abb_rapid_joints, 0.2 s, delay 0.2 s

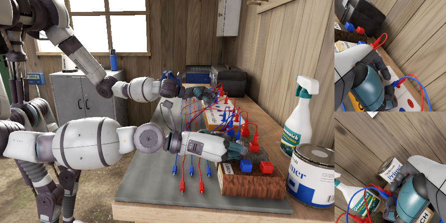R joints 30 26 -13 78 8 -17 103, 893 -343 97, 77 59 -22, 61 -79 0, 6, tips 24 39 134, 26 77 136, 9 55 92. L joints 36 16 -31 82 -30 -45 137, 898 141 86, 83 -44 -34, -47 -88 0, 6, tips 24 -40 133, 27 -77 136, 8 -55 98. Torso joints 566. Base. Camera 741 -882 377, -9 94 -33, 100 9 0
T_ROB_R: MoveAbsJ [30.0,25.9,-12.8,77.6,8.0,-16.7,103.1], vmax, fine, tool0;
T_ROB_R: g_MoveTo 6.0;
T_ROB_R: Set_thumb [24.4,39.5,133.5];
T_ROB_R: Set_index [26.5,77.2,135.8];
T_ROB_R: Set_middle [8.8,54.6,92.4];
T_ROB_L: MoveAbsJ [35.7,16.1,-31.1,81.9,-29.5,-45.2,136.9], vmax, fine, tool0;
T_ROB_L: g_MoveTo 5.9;
T_ROB_L: Set_thumb [24.3,-39.6,133.2];
T_ROB_L: Set_index [26.8,-76.9,135.5];
T_ROB_L: Set_middle [8.3,-55.0,98.4];
Set_torso [566.2];
Set_base [0.0,0.0,0.0];

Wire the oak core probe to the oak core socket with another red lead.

T_ROB_R: MoveAbsJ [28.7,34.0,-16.5,84.0,12.2,-21.8,101.7], vmax, fine, tool0;
T_ROB_R: g_MoveTo 6.1;
T_ROB_R: Set_thumb [24.7,39.4,133.4];
T_ROB_R: Set_index [26.4,77.3,135.8];
T_ROB_R: Set_middle [8.8,54.7,92.7];
T_ROB_L: MoveAbsJ [35.4,22.9,-32.9,90.7,-20.0,-49.8,128.1], vmax, fine, tool0;
T_ROB_L: g_MoveTo 5.7;
T_ROB_L: Set_thumb [24.1,-39.6,133.1];
T_ROB_L: Set_index [27.0,-76.4,135.5];
T_ROB_L: Set_middle [8.3,-54.1,93.5];
Set_base [-0.2,0.0,0.0];
